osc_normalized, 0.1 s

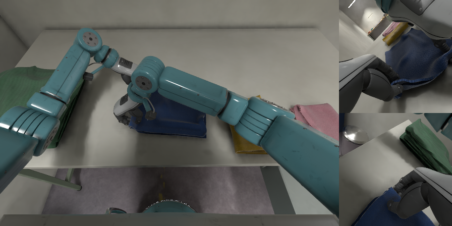R 432 122 816, 0 -16 -99, 4 99 -16, 10, tips 16 38 122, 21 62 124, 4 65 124. L 563 112 835, -1 -14 -99, 5 99 -14, 0, tips 17 -43 122, 22 -57 125, 4 -53 123. Base. Head 0 57. Camera 160 0 1294, 54 0 -84, 0 -100 0

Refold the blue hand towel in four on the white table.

[0.000, -0.004, 0.001, -0.011, 0.000, 0.000, 0.61, -0.002, -0.018, 0.006, 0.000, 0.013, 0.003, 0.000, 0.008, 0.001, 0.000, 0.000, 0.000, 0.000, 0.000, 0.000, 1.00, 0.000, 0.000, 0.000, 0.000, 0.000, 0.000, 0.000, 0.000, 0.000, 0.000, 0.000, 0.000, 0.000, 0.000]
